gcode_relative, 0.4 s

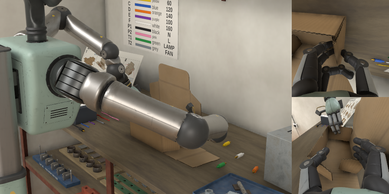R 549 -90 945, 2 98 -19, 98 2 21, 63, tips 0 -39 145, 23 41 146, 0 41 147, -23 44 146. L 545 119 918, 41 -22 -89, 10 97 -20, 13, tips 0 9 145, 23 -25 147, 0 -22 149, -23 21 97. Base. Camera -546 -1417 1591, 56 77 -30, 81 -59 -1

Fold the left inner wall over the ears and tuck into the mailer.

T1 G91 G1 X0.0 Y0.1 Z0.0 A0.0 B0.0 C0.0 S66.3
T2 G91 G1 X0.3 Y-0.2 Z-10.0 A1.8 B0.2 C0.8 S0.0
